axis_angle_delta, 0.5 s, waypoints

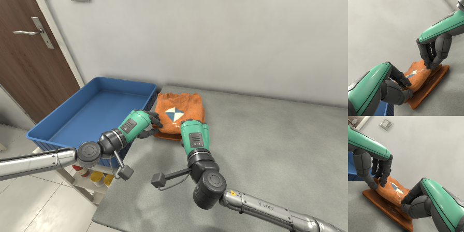R 521 -19 855, 71 9 -70, 70 9 71, 0, tips 13 40 124, 18 51 126, 3 48 126, -13 47 122, -27 49 109. L 542 72 853, 56 -44 -70, -54 45 -71, 3, tips 16 -35 125, 21 -52 126, 4 -52 125, -13 -48 122, -27 -48 110. Base. Head 2 32. Camera 190 3 1238, 72 3 -69, 3 -100 -1

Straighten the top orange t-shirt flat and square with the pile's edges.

right position: 0.0 0.0 0.1; gripper: 3.0; thumb: 0.2 -1.8 0.0; index: 0.3 1.8 0.1; middle: 0.0 2.0 0.0; ring: 0.0 2.1 0.0; little: -0.2 2.4 0.1
left position: -0.1 0.0 0.0; gripper: 3.1; thumb: -0.1 1.2 0.0; index: 0.0 -1.8 -0.1; middle: 0.0 -1.8 0.0; ring: 0.0 -1.9 0.0; little: -0.1 -2.4 0.0
base: 0.0 0.0 0.0
head: 0.2 0.1
